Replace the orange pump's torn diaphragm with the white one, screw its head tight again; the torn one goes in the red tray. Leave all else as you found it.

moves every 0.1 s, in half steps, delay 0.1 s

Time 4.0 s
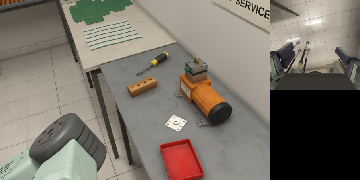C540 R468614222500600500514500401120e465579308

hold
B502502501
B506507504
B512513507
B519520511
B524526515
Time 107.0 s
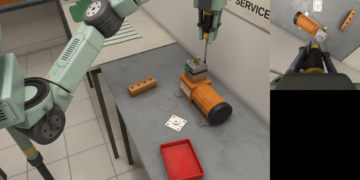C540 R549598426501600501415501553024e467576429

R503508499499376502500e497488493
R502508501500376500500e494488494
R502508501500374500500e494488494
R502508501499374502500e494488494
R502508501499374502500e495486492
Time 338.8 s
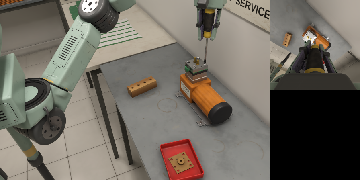C540 R549597426500600499590500457024e465569424

R498498499500376500500
R497502501500384500500e499504506
R500510500502416501500e499512509
R500518500500450500500e501520517
R500516500500476500500
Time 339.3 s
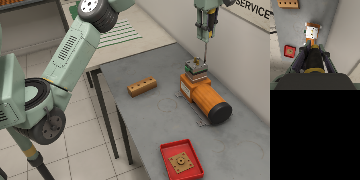C540 R549597426500600500584500554024e465570426

hold
hold
hold
R502508501499514502500
R502508501499532502500
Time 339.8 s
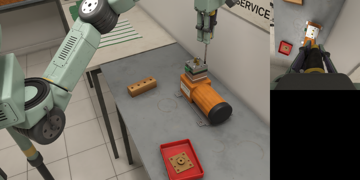C540 R549598426501600500578499562024e465572427

R500508500499554502500
R500508500499574502500
R500508500499582502500e504512505
R502508501499584502500e505510503
R502508501499586502500e505510503
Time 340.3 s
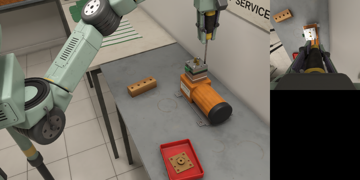C540 R549598426501600500600499510024e466574428

R502508501499586502500e508512502
R500508500499586502500e505512503
R500508500500586500500
R500508500500586500500
R502508501499586502500
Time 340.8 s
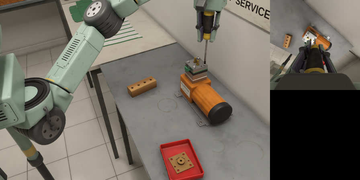C540 R549598426501600500579499438024e467576428

R503508499501586503500e507508500
R500508500499584502500e500502500
R500508500499588502500e500500500
R500508500499588502500e499502502
R500508500499588502500e502502501
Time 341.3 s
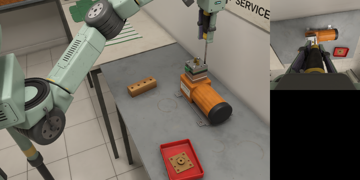C540 R549598426500600500514500401024e468578428

R500508500499582502500e502504501
R500508500499566502500e502504501
R502500501500488500500
hold
hold
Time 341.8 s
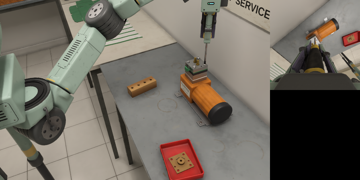C540 R549598426500600500482500402024e468577428

hold
hold
R500494500
R500486500500494500500e498486492
R498482503500456500500e497480489
R498484508501414498500e494482491
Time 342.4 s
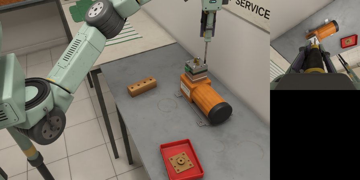C540 R549596427499600499488499401024e469576427

R496492514500394500500e490486497
R494498517500390500500e490490501
R491500518500388500500e487490502
R491500518500392500500e487490502
R493498519500392500500e490490501
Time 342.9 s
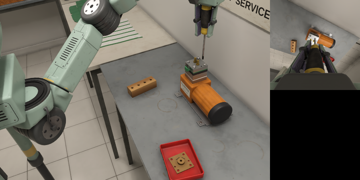C540 R547595430500600499575500434024e466573427

R493498519500390500500e488488500
R493500519500390500500e488488500
R493500519500390500500e488490500
R493502515500390500500
R497504510500398500500
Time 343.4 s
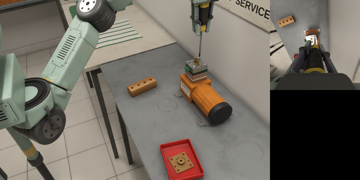C540 R546595435500600499596500528024e463570427

R498504503500434500500
R499502502500476500500
R499500502500496500500
hold
hold
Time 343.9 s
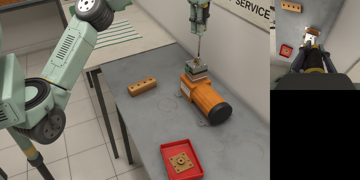C540 R545596436501600499578500563024e462569427

hold
R501508498
R501516498500504500500
R500514500500526500500
R500510500500554500500
R502510501499584502500
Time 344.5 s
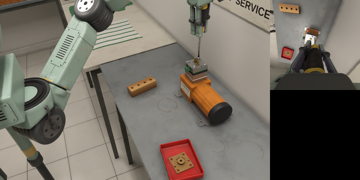C540 R545597436501600500585499552024e461570428

R502510501499608502500e508516507
R502510501499622502500e509514505
R502510501499624502500e508516507
R503510499501622503500e509518505
R502510501499624502500e508518507
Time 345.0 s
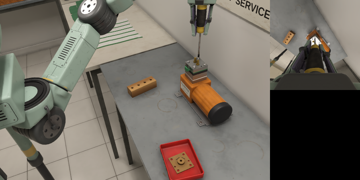C540 R545597436500600500590500456024e463573429

R502510501499624502500e506516506
R502510501499624502500e506516506
R500510500499622502500e504514505
R500510500499622502500e501508505
R500510500499624502500e500506504
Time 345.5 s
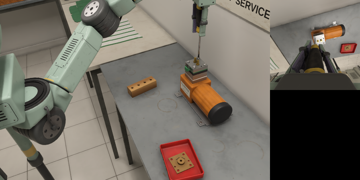C540 R545597436500600500499500400024e465576430

R502510501499624502500e501504503
R502510501499622502500e501504503
R500510500499622502500e500506504
R500510500499622502500e497506505
R500510500499622502500e500506504
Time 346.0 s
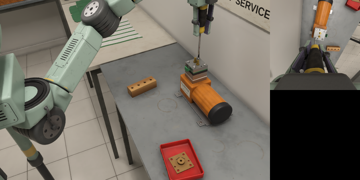C540 R545597436500600501410500457024e465577431

R500508500499624502500e500506504
R500508500499624502500e500506504
R500508500499624502500e500504504
R500506500499612502500e499504502
R502498501
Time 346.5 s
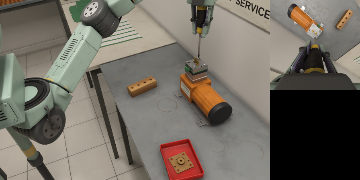C540 R545597436501600501421500562024e464577431

R502488501499500502500e503486488
R500486500500438500500e500480488
R499490497501398498500e495482492
R500500500501384498500e496488495
R500502500500380500500
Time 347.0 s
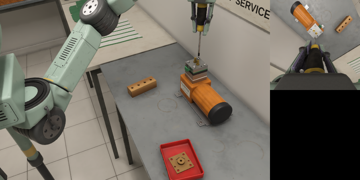C540 R545596436500600501405500531024e464574429

R500500500500378500500e498488492
R501498498500376500500
R500498500500378500500e498486492
R500500500500376500500
R499498502501376498500e494486494
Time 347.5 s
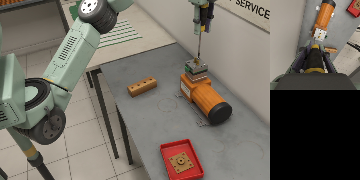C540 R545596436499600501431500428024e464572427

R502500501501380498500
R502500501500378500500
R500500500500378500500
R499500502500378500500
R497498501500378500500
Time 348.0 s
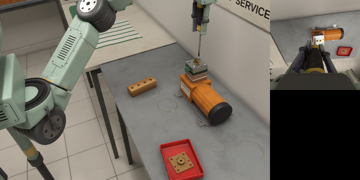C540 R546596436499600500534500406024e463570426

R500500500500376500500e498504503
R500500500501376498500
R500500500501376498500
R498498499500378500500e498502503
R500500500500376500500
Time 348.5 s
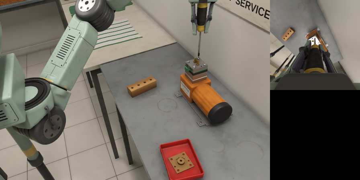C540 R545596436500600500599500489024e462569427

R500504500500384500500
R500510500500414500500
R500516500500454500500e497516512
R499514502500502500500e500526519
R499508502498546499500e503522514
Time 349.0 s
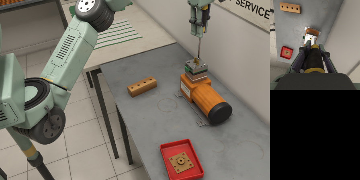C540 R545597436500600500581500559024e462570428

R500508500499586502500e505518508
R502508501499610502500e508518507
R502508501499622502500e508516507
R502508501499626502500e509516505
R500508500500624500500e508516507
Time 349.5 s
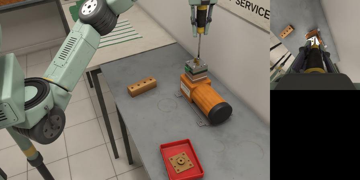C540 R545597436500600500597499477024e463574430

R502508501499624502500e507516504
R502508501499624502500e508512502
R503508499499626502500e504508500
R501508498500624500500e501504503
R501508498500624500500e498500503
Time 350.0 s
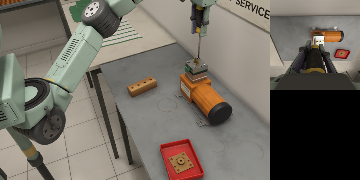C540 R545597436500600500521500402024e465577430

R502508501499624502500e499502502
R502508501499626502500e501504503
R500508500499626502500e500506504
R500508500500626500500e499506506
R500508500499626502500e498504503
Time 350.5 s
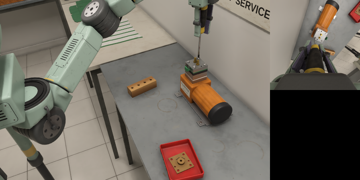C540 R545597436500600501422500437024e465577431

R502508501499626502500e501504503
R500508500499626502500e501504503
R500508500499628502500e500506504
R500508500499624502500e500506504
R500508500499618502500e500506504
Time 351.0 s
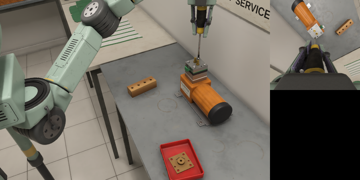C540 R545597436501600501410500544024e464577431

R500508500499574502500e501506503
R502508501499530502500e502504501
hold
hold
R500498500499488502500
